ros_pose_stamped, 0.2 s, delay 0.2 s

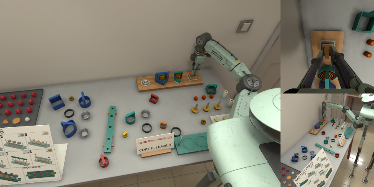R 827 -86 90, 0 0 -100, -100 0 0, 22. Base. Camera -61 455 969, 64 -12 -76, -17 -99 1
pose: {position: {x: 0.8270, y: -0.0864, z: 0.0902}, orientation: {x: -0.706, y: 0.708, z: 0.000, w: 0.003}}
gripper: {position: 0.0218}
base: {forward: 0.0000, left: 0.0000, turn_left: 0.000}

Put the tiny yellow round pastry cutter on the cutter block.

pose: {position: {x: 0.8130, y: -0.0661, z: 0.1272}, orientation: {x: -0.716, y: 0.698, z: 0.000, w: 0.003}}
gripper: {position: 0.0297}
base: {forward: 0.0000, left: 0.0002, turn_left: 0.000}
